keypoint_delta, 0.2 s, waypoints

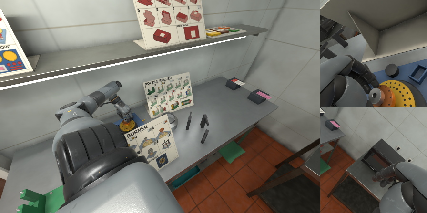R 567 182 -84, 0 100 0, 81 0 58, 96, tips 17 -13 122, 29 106 123, 6 107 125, -18 107 121. L -243 648 570, -2 100 0, -91 -2 42, 34, tips 17 -22 123, 26 -72 125, 6 -72 124, -13 -40 66. Base. Head 54 43. Camera 768, 0 68 73, 100 0 0

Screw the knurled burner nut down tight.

R500500500t500500500 L500500498497500476507499523t500500500i500500500m500501500r500500500 B500500500
